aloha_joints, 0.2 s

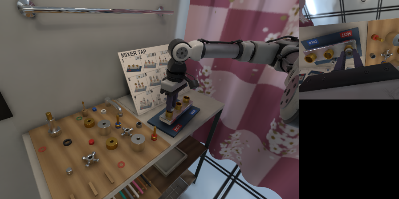R joints 68 90 -91 130 89 -90 45, 605 -17 104, -1 0 -100, -31 95 0, 23. Torso joints 655. Base. Camera 232 351 451, 70 -49 -53, -54 -84 5
[1.181, 1.563, -1.590, 2.273, 1.558, -1.564, 0.781, 0.21, 0.655, 0.000, 0.000, 0.000]

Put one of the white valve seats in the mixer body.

[1.181, 1.561, -1.596, 2.272, 1.550, -1.562, 0.781, 0.00, 0.655, 0.000, 0.000, 0.000]
